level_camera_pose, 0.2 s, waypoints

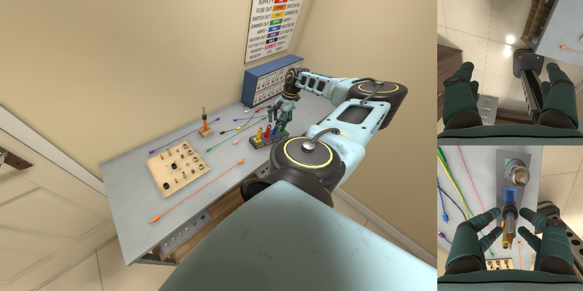R 294 484 571, -8 99 -6, 51 -1 -86, 29, tips 19 -22 131, 19 23 131, -19 22 131, -19 -21 131. L -433 291 -79, 0 100 0, 62 0 78, 112, tips 19 66 131, 19 -66 131, -19 -66 131, -19 66 131. Base. Head -52 50. Camera 618, 0 76 65, 100 0 0
R574621393492599494551499414029t500500500i500500500m500500500r500500500 L392573230500600500562500578112t500500500i500500500m500500500r500500500 B500500500 E500500

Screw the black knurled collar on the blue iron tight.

R575621391495599491587500452030m500501500 E501500
